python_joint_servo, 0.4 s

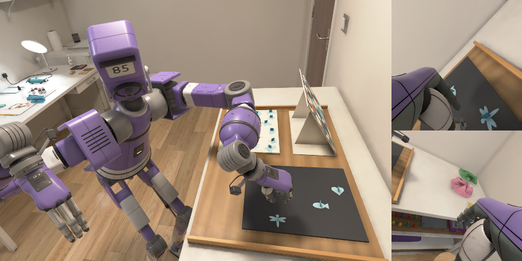R joints -32 77 113 132 101 -98 31, 316 -367 1117, 0 0 -100, 100 0 0, 96, tips 15 -12 123, 21 106 124, 4 106 125, -13 107 122. L joints 129 15 -99 81 58 -99 90, 624 80 960, -3 23 -97, -86 -49 -9, 7, tips 15 -31 124, 16 -62 126, 6 -44 74, -10 -41 66. Torso joints 365. Camera 850 -426 1587, -61 57 -55, 74 66 -13
right.servo_j([-0.557, 1.346, 1.976, 2.311, 1.757, -1.718, 0.536])
right.gripper.move(0.096)
right.move_thumb(0.015, -0.012, 0.123)
right.move_index(0.021, 0.106, 0.124)
right.move_middle(0.004, 0.106, 0.125)
right.move_ring(-0.013, 0.107, 0.122)
left.servo_j([2.255, 0.260, -1.729, 1.411, 1.004, -1.722, 1.569])
left.gripper.move(0.007)
left.move_thumb(0.015, -0.031, 0.124)
left.move_index(0.016, -0.062, 0.126)
left.move_middle(0.006, -0.044, 0.074)
left.move_ring(-0.010, -0.041, 0.066)
torso.move(0.365)

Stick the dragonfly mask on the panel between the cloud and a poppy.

right.servo_j([-0.557, 1.345, 1.975, 2.310, 1.759, -1.716, 0.535])
left.servo_j([2.222, 0.064, -1.737, 1.117, 1.001, -1.765, 1.551])
left.move_middle(0.006, -0.043, 0.074)
left.move_ring(-0.010, -0.041, 0.065)
